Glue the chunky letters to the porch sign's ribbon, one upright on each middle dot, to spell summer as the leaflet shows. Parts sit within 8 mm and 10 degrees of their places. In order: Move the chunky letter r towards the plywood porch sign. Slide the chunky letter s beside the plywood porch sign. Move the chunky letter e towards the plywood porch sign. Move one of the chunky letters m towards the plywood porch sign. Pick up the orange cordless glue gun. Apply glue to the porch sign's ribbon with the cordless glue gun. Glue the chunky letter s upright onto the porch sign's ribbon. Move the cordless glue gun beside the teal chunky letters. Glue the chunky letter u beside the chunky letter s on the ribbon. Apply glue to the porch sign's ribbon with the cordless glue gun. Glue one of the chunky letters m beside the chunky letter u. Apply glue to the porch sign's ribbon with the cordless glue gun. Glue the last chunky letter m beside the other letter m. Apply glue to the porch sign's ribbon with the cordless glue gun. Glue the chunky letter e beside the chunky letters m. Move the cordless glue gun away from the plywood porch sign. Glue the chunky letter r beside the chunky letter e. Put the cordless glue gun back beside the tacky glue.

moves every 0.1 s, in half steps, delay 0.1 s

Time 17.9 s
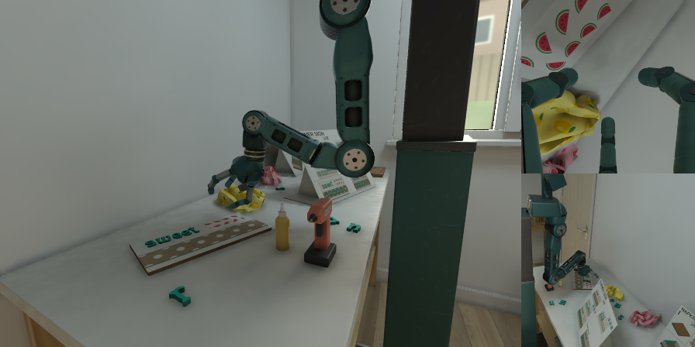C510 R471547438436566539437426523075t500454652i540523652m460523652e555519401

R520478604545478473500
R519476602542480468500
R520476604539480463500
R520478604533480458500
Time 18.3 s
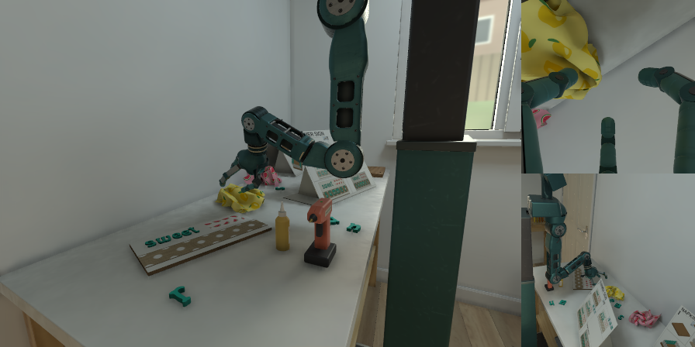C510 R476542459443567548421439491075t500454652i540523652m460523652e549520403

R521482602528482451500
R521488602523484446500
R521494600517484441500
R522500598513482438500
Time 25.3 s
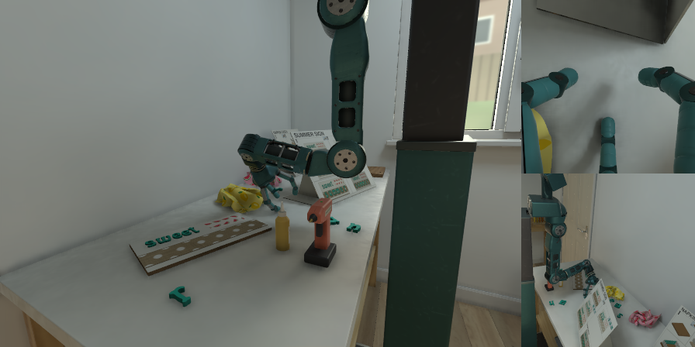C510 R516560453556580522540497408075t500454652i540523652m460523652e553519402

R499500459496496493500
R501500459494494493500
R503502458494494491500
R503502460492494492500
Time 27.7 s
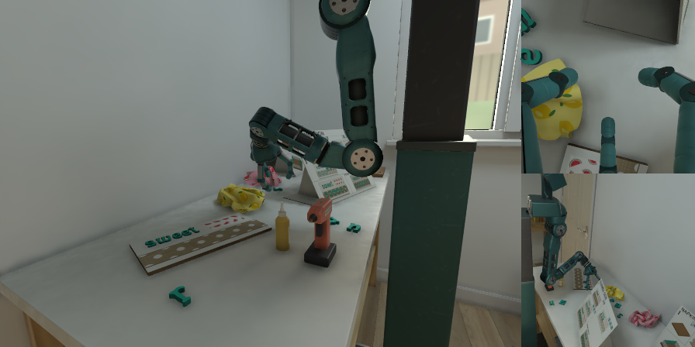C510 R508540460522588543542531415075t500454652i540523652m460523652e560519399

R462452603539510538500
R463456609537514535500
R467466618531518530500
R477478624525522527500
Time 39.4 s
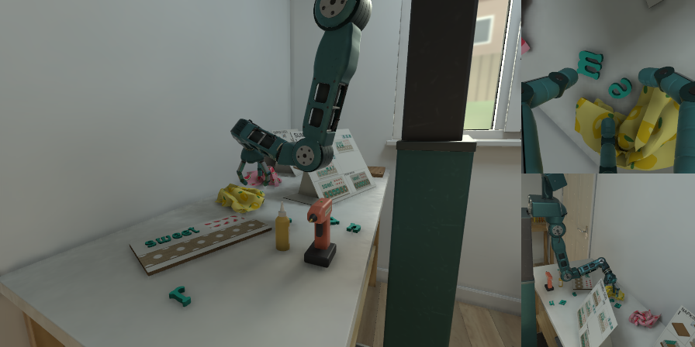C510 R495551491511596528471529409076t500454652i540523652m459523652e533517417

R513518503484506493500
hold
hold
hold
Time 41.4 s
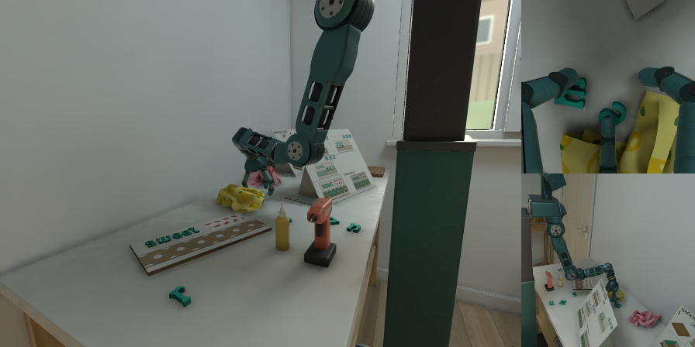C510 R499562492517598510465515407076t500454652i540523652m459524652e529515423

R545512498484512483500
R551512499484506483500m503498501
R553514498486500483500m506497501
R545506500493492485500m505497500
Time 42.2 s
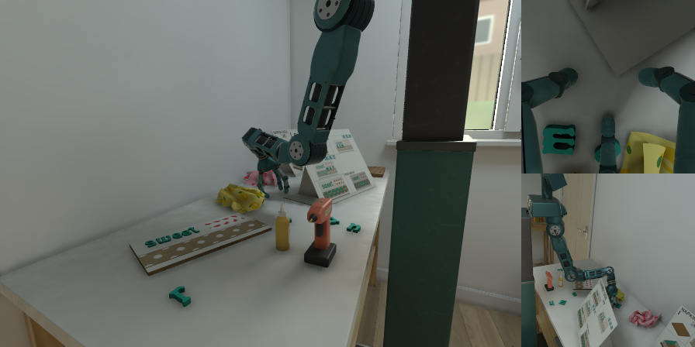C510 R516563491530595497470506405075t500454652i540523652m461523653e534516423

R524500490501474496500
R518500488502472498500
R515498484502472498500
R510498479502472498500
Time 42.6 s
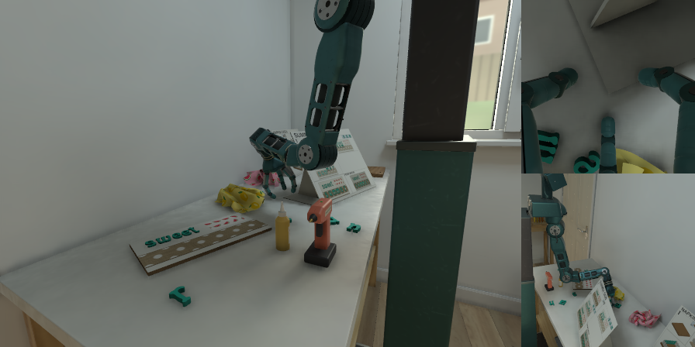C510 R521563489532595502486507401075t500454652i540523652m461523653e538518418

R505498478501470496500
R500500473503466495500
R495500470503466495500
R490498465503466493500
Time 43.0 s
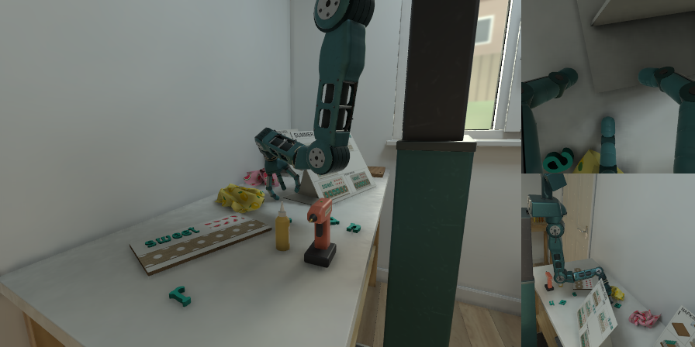C510 R522562485534594511509508401075t500454652i540523652m461523653e544519409

R488498464503468493500
R486498464500474492500
R485500462500478492500
R485500462498484492500
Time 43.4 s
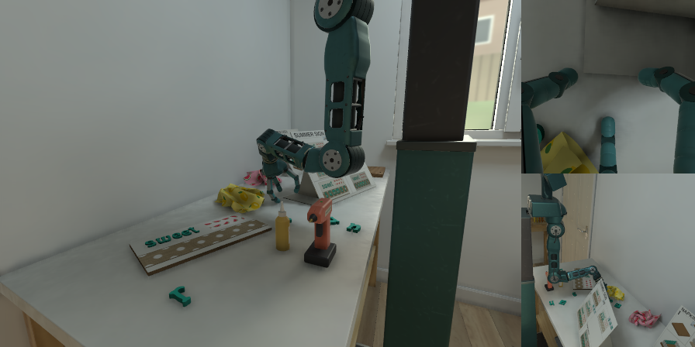C510 R519561477535591521534508406075t500454652i540523652m461523653e551519401

R487500462498488492500
R491500459496494493500
R495500458494502493500
R499500461494510493500
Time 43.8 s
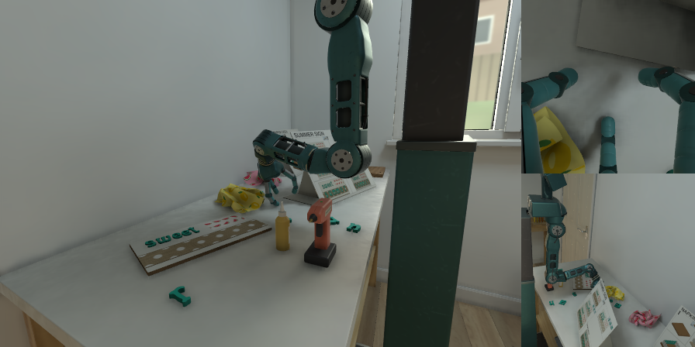C510 R517561468539589522541505409075t500454652i540523652m461523653e553519400

R502500463494514493500
R507500466492520494500
R509500469493524495500
R509502475495522495500
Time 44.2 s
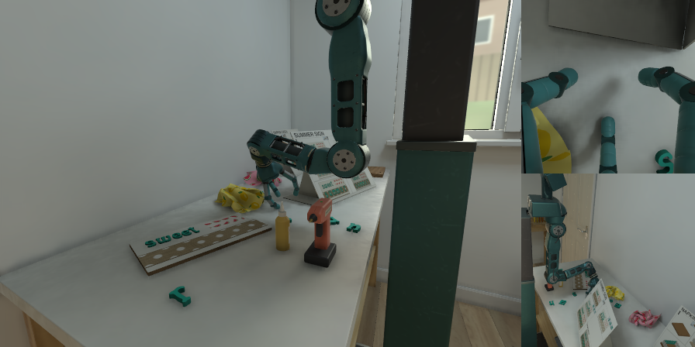C510 R518561461544588515532500405075t500454652i540523652m461523653e553519401

R508502480497518495500
R507500486497516495500
R504500491497512497500
hold
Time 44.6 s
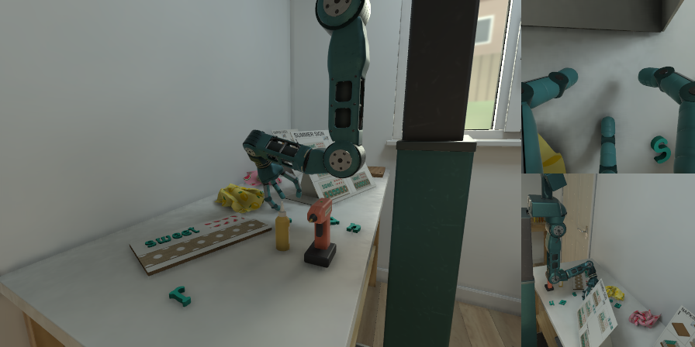C510 R520561456549587505517496402075t500454652i540523652m461523653e550520402

hold
hold
R500480500t500494500i505503500m495503499
R500462500500500502500t500492500i507504500m492504499
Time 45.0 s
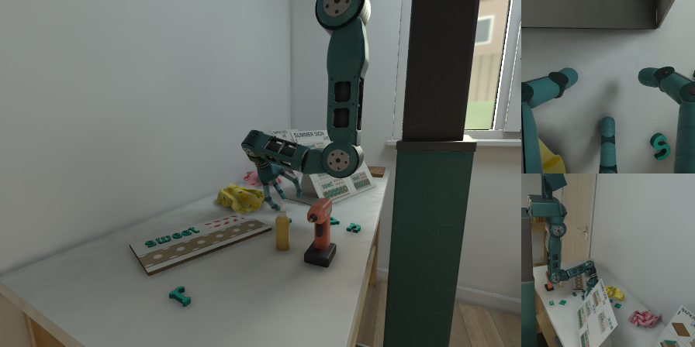C510 R520561456550587504516496401075t500454652i540523652m460523653e550520403

R493456506510502510500m493504500
R489460513523502519500
R482466520537504528500
R475470526545506537500
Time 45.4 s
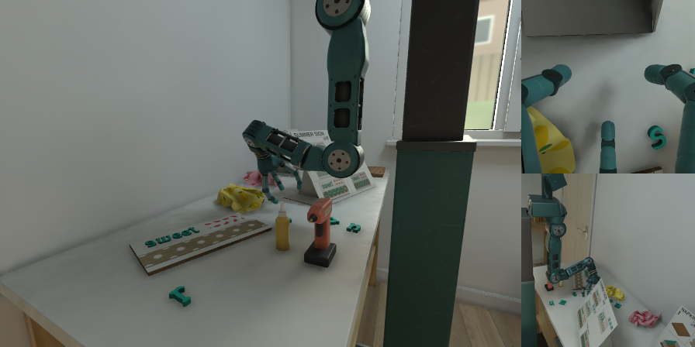C510 R518553458541590514515508401091t500446652i546527652m453527652e553519401

R470472531548508540500
R467474536549512542500
R464472541547514545500
R462472541544518548500
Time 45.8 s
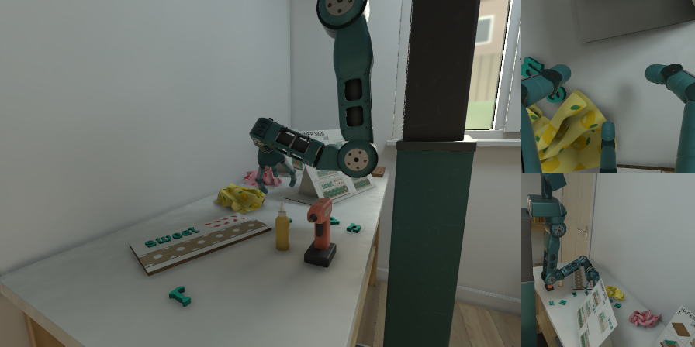C510 R512547465519590540502540408091t500446652i546527652m453527653e559519398

R464476541536520549500
R464484539524522552500
R458496540500530545500
R454510543475538534500
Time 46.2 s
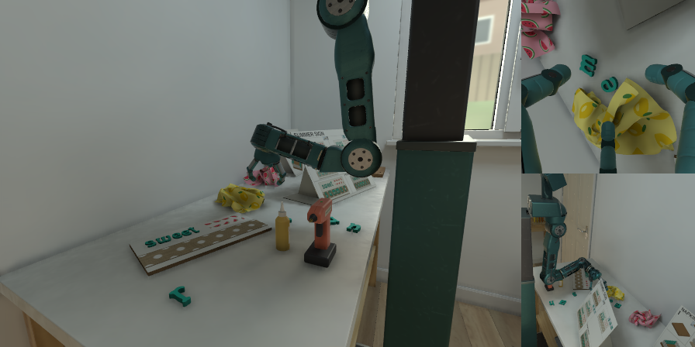C510 R503542475494579561468556424091t500446652i546527652m453527653e556519399

R462524541452536513500
R475534534438528496500
R490538527433518486500
R505540521437512486500
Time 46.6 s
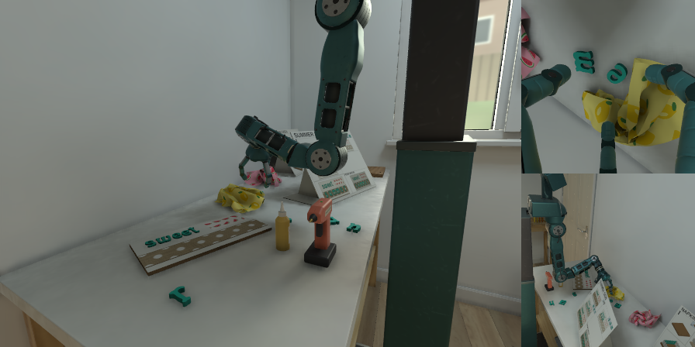C510 R496548482500595531445526420091t500446652i547527652m453527653e534518415

R516536515448508489500
R517530511464504494500
R510516506481500496500
hold
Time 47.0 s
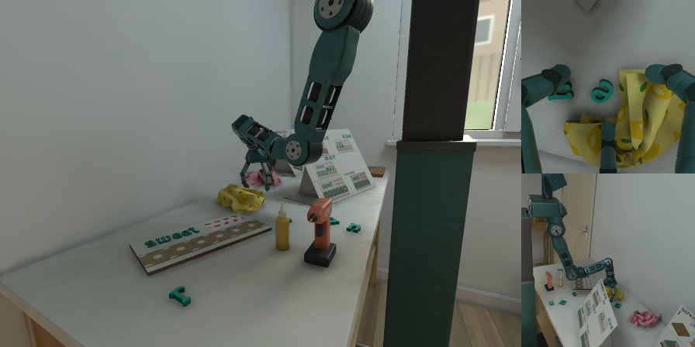C510 R499556484507600497443502418091t500446652i547527652m453527653e528514425

R500500498
hold
hold
hold
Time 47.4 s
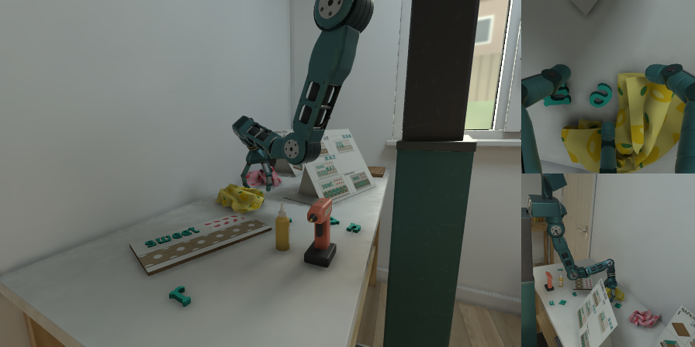C510 R499556484508600496443501418091t500446652i547527652m453527653e528514425

R500500502
R500502502
hold
hold
hold
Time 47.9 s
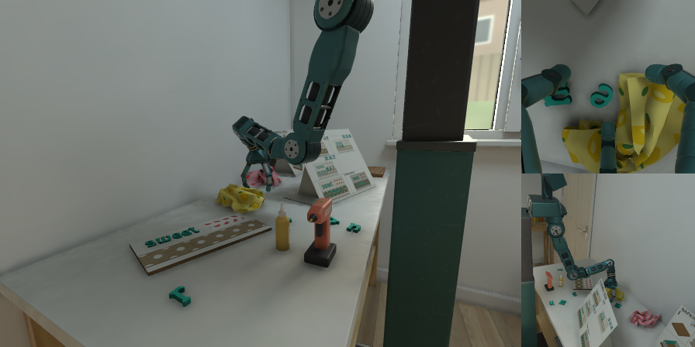C510 R499556484508600496443501418091t500446652i547527652m453527653e528514425

R500518498
R499534496
R500538498
R500530500
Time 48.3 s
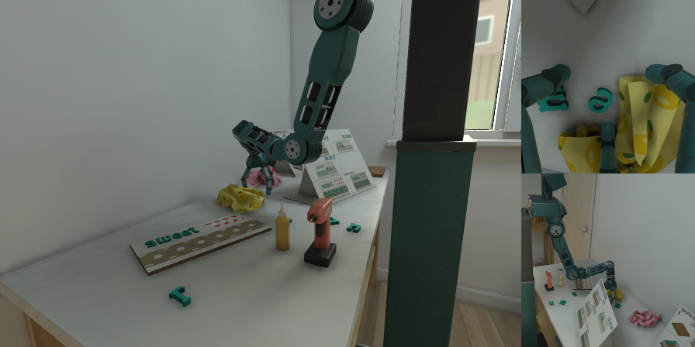C510 R499561484508600496443501418091t500446652i547527652m453527653e528515424

R500522500
R500516500
R504508501
R511502504
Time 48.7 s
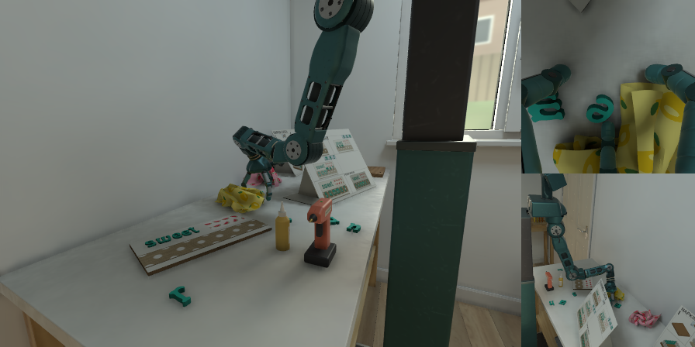C510 R499565484508600496443501418091t500446652i547527652m453527653e529515424

R518500506
R522500507
R529500510
R531500511
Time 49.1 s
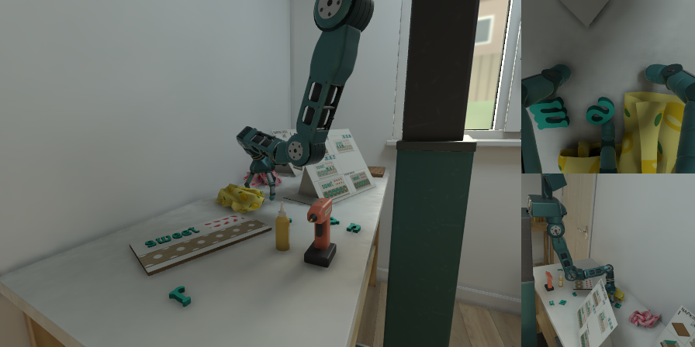C510 R503565486508600496443501418091t500446652i547527652m453527653e531515423

R531500511
R531498511
R529498510
R526500508
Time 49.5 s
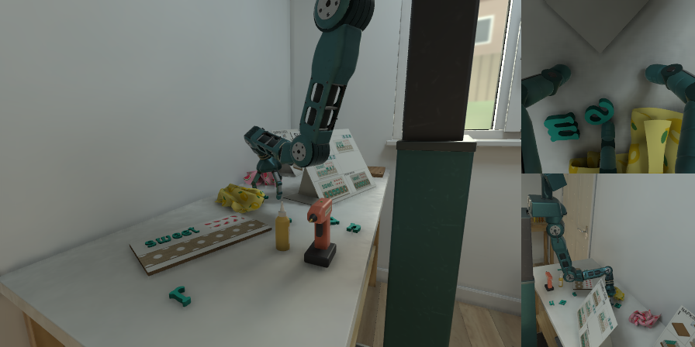C510 R510565488508600496443501418091t500446652i547527652m453527653e534516423

R520502506
R513500505
hold
hold
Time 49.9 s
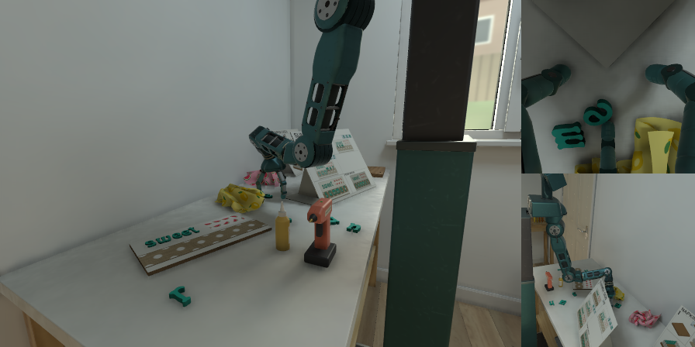C510 R513565489508600496443501418091t500446652i547527652m453527653e535516423

hold
R496482499t500506500i495497500m505497500
R490466500t500512498i490494498m510494499
R478458511500496500500t500512495i489494495m510494496
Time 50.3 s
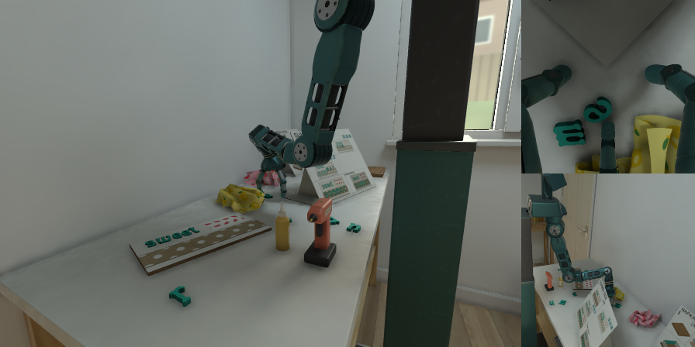C510 R512561489508600496443502418081t500452652i542524652m457525652e534516423

R465462524500492500500t500511491i490494491m510494491
R444466541500488500500t500510487i490494486m511494485
R433468550500484502500t500505492i496498493m504498493
R447472545507480511500t500502497i497498494m503498494
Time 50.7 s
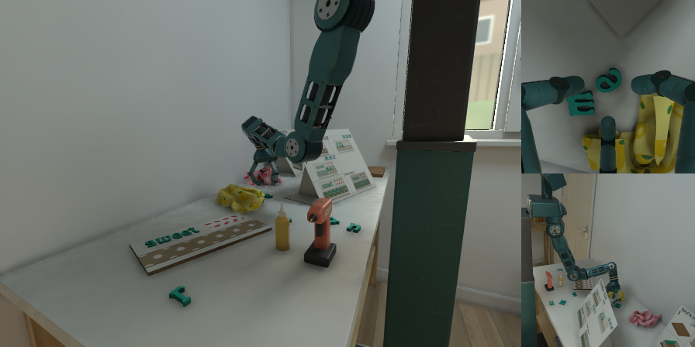C510 R502554497508600497450502413051t500466639i529517639m471517640e527512432

R474484529513480520500m501499497
R511518495508480517500
R536550469501480506500t500502497
R540556460496484499500t500502500i498499499m503499499
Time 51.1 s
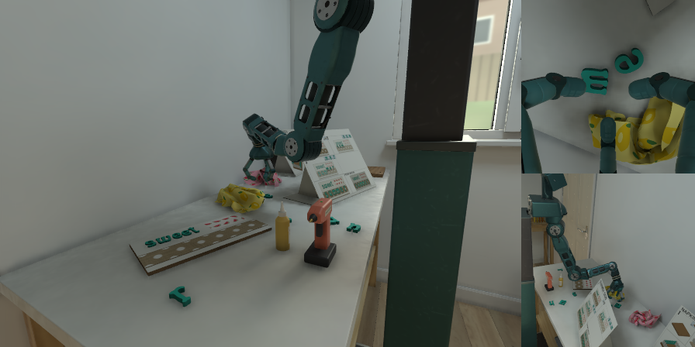C510 R500555498499600502462501408050t500466640i528516637m472516637e529513430

R530540469495490497500t500503500i495497498m505497498
R514522482t500500499i501500500m499500500
hold
hold
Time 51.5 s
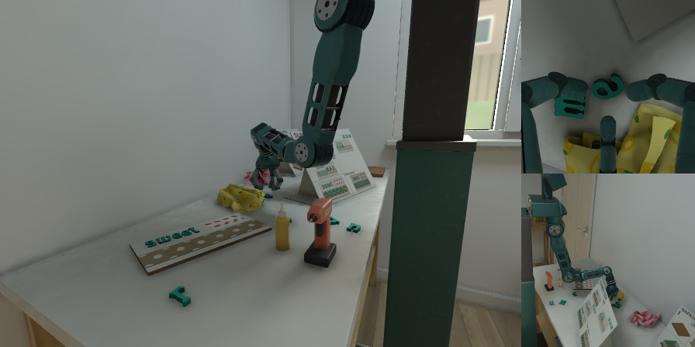C510 R505563493500600500468500405047t500467638i527516636m473516636e536517422

Rt500500499
hold
hold
R500514500
R500528500
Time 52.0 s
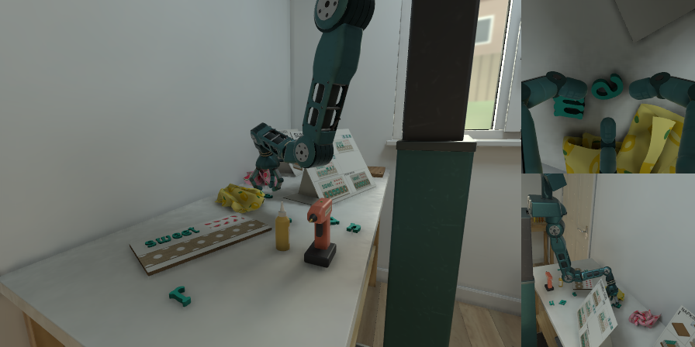C510 R505563493500600500467500405049t500467637i528516636m472516636e536517422

R500532500
R500528500
R500524500
R502518500
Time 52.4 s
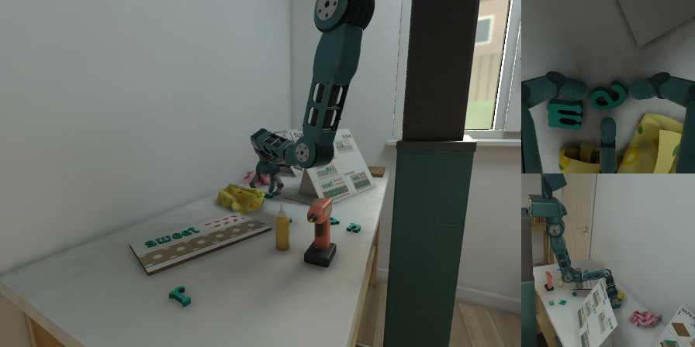C510 R505569493500600500467500405049t500467637i528516636m472516636e536517422

R500510500
hold
hold
Rt500505500i495497500m505497500
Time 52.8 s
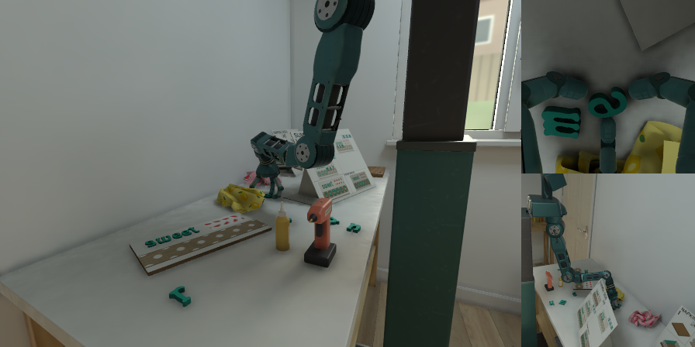C510 R505571493500600500467500405049t500467636i528516636m472516636e536517422

R500502500t500511500i490494500m510494500
Rt500511500i490494500m510494500
Rt500511500i490494500m510494500
Rt500499499i500500499m501500499
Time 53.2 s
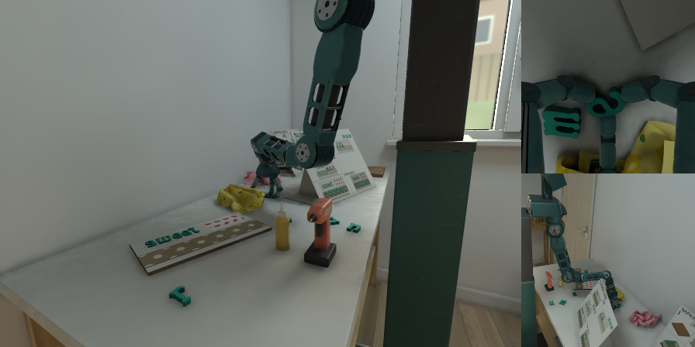C510 R505570493500600500467500405031t500476638i521512638m479512638e536517422

Rt500500497i497498496m503498496
Rt500502496i496498495m505497495
Rt500505498i494497497m506496497
Ri496497499
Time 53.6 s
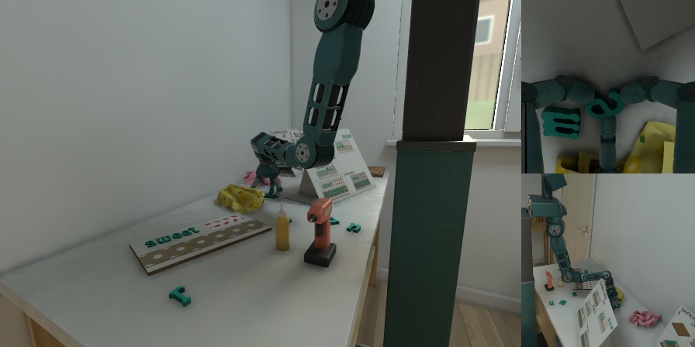C510 R505571493500600500467500405032t500475636i520512635m479512635e536517421

hold
hold
hold
R500488500
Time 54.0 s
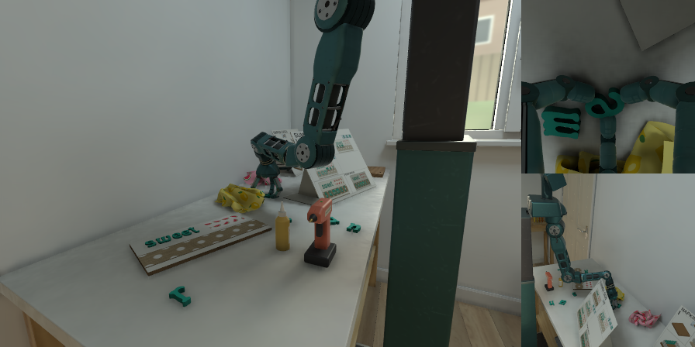C510 R505571493500600500467500405031t500476636i520512636m479512636e536517421

R498474500502498500500
R486460501508496500500i497498498m505496497
R471454500518496498500t500503498i498498499m504497498
R454446498532492497500m504497498
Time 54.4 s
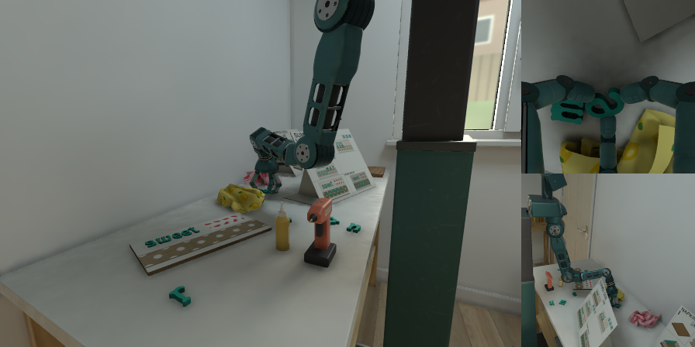C510 R503563493501600506469506405031t500476637i520512636m479512636e536517420

R445442494543490499500m504497498
R445440482551488501500m504496498
R454444469557490506500t500504498i497498498m505496497
R475452452558490511500i496497498m505496497
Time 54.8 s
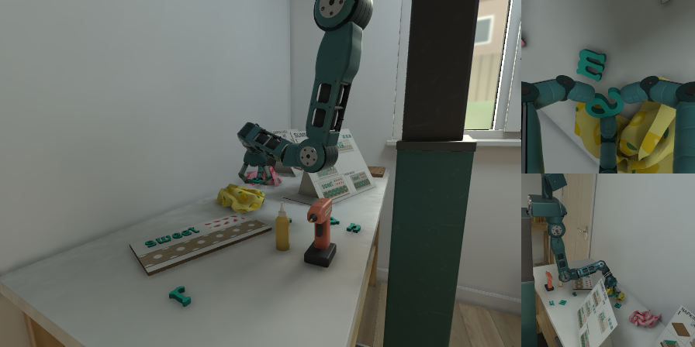C510 R492551491499591541476539411031t500476636i520512636m479512636e539519411

R494462436551490517500m506495497
R512484415531492518500m506495496
R525508402507494515500t500505497m506495496
R531528401480496504500m506495496
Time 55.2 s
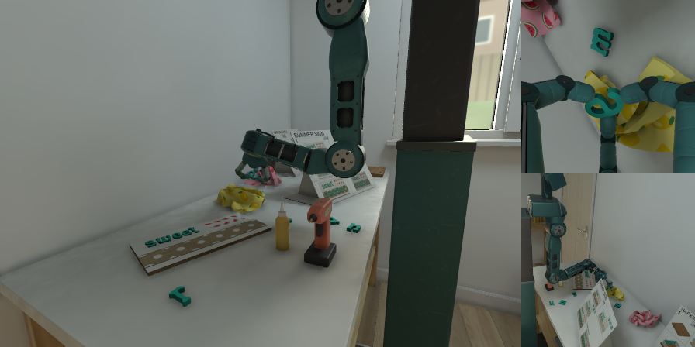C510 R493546475486578561475557421031t500476636i519511636m479512636e556519400

R530538407461498492500m506495496
R528544416447498485500m505495496
R527546422443498484500m505495496
R529548428443496484500i497498499m505495497
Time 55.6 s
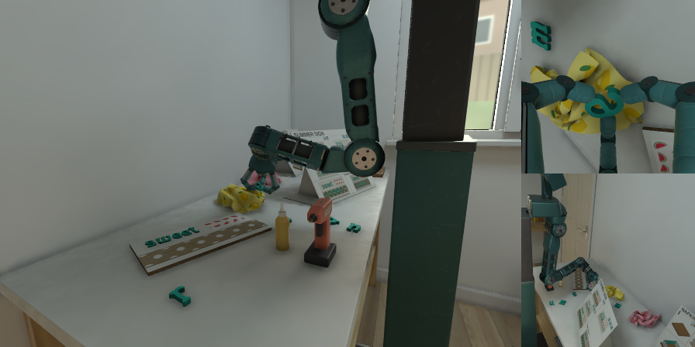C510 R499555456492594533480530407031t500476636i520511636m479512636e561518399

R527546438447494485500m506495497
R522540452459494489500m506494497
R515532466470496493500m506494496
R508530482483498496500m506494496
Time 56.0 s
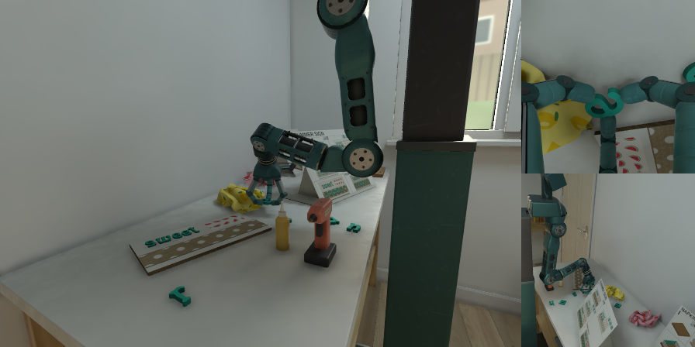C510 R503563445498600505485505401031t500476636i520511636m479512637e561518398

R503530495m505494496
R500526500m505494496
R500520500m505494496
R500514500m505494496
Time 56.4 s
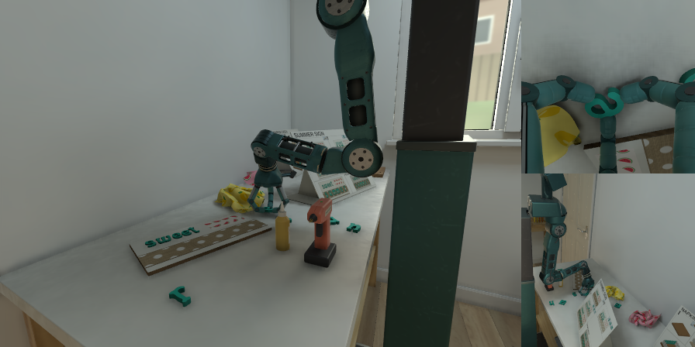C510 R504569443500600500485500401031t500476636i520511636m479512636e561518397

R500510500m505494496
R500506500m505494496
Rm505494496
Rt500504498i497498499m505494497
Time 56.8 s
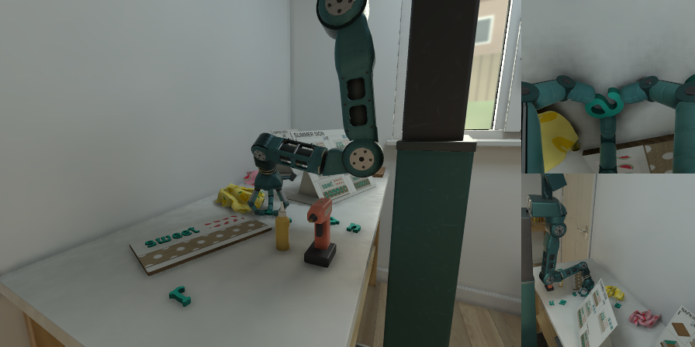C510 R504571443500600500485500401031t500476636i520511636m479512636e561518397

Rm505494497
Rt500503498i498498499m504495497
Rt500501499i499499499m501498499
R500498500t500499500i501500500m499500500
Rt500499500i501501500m499501500
R500496500t500498500i502501500m498501500
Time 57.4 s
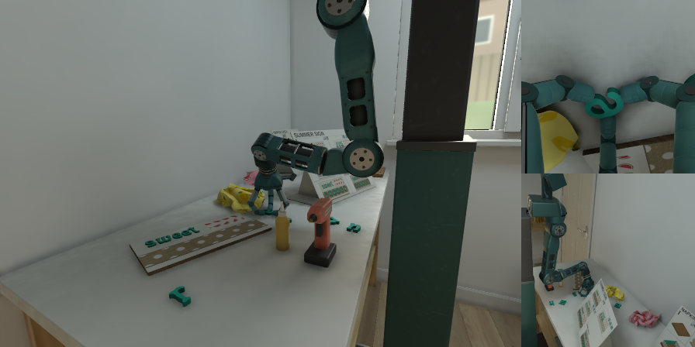C510 R504570443500600500485500401033t500475636i521512636m478513637e561518397

Rt500497500i503501500m498501500
R500494500t500494500i506503500m495503500
R500486500t500492504i508505504m493504504
R498476502502502500500
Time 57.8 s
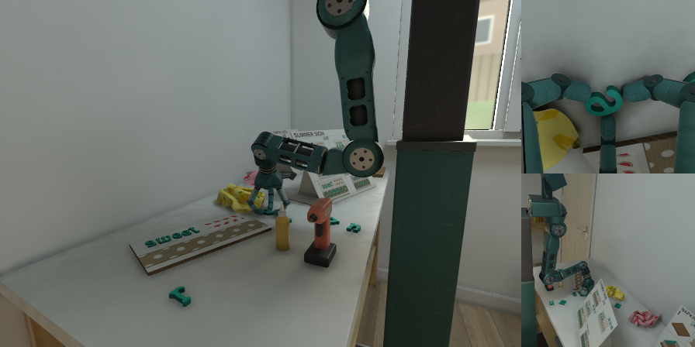C510 R504569443500600500485500401045t500469637i526515637m473515637e561518397

R497464513509508504500
R492456526520516508500i502501501
R489456541532524513500
R485458553540532522500
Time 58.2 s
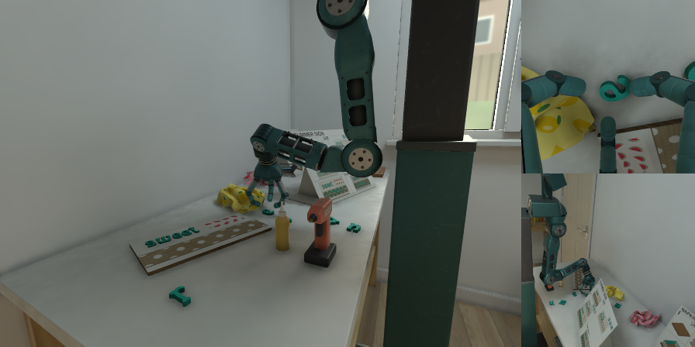C510 R502560449495599514474512404052t500465640i530517640m470517640e560519398

R487460562545536527500
R487460569546538533500
R488460574541540538500
R490462582534542540500
